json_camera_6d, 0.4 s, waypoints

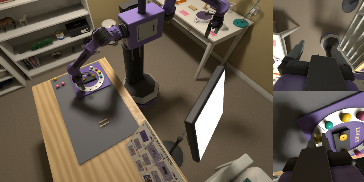R -433 -38 1241, 3 56 83, -32 -78 54, 24. L 581 -442 1192, 3 56 83, -85 45 -28, 94. Base. Camera 1060, -3 -56 -83
{"right": {"position": [-0.433, -0.038, 1.241], "rotation": [-0.947, 0.281, -0.158, -0.321, -0.778, 0.541], "gripper": 0.024}, "left": {"position": [0.581, -0.442, 1.192], "rotation": [0.528, 0.694, -0.490, -0.849, 0.450, -0.277], "gripper": 0.094}, "base": [0.000, 0.000, 0.000]}

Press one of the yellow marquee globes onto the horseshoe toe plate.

{"right": {"position": [-0.432, -0.030, 1.253], "rotation": [-0.947, 0.280, -0.159, -0.321, -0.778, 0.541], "gripper": 0.001}, "left": {"position": [0.581, -0.442, 1.192], "rotation": [0.528, 0.694, -0.490, -0.849, 0.450, -0.277], "gripper": 0.094}, "base": [0.000, 0.000, 0.000]}
